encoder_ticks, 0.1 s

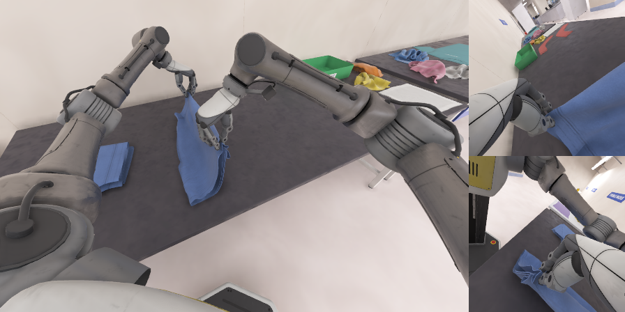R joints 86 14 -53 93 110 -81 -39, 461 204 153, 0 0 -100, -71 70 0, 0, tips 16 37 135, 25 52 135, 7 52 136, -11 52 131. L joints 60 58 -26 61 86 -80 -34, 766 479 112, 0 -1 -100, -75 67 0, 4, tips 17 -40 134, 25 -60 137, 4 -59 136, -11 -52 132. Torso joints 588. Base. Head 20 46. Camera 132 31 487, 65 24 -72, 34 -94 0
3028,2204,1443,3105,3296,1123,1600,0,16,37,135,25,52,135,7,52,136,-11,52,131,2729,2706,1752,2741,3030,1135,1657,4,17,-40,134,25,-60,137,4,-59,136,-11,-52,132,588,0,0,2048,2276,2569

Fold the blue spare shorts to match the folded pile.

3004,2217,1435,3099,3287,1118,1569,0,23,83,111,18,29,123,5,39,128,-11,52,131,2731,2686,1744,2729,3012,1155,1663,0,23,-83,111,20,-32,123,5,-44,128,-11,-52,132,588,0,0,2048,2276,2569
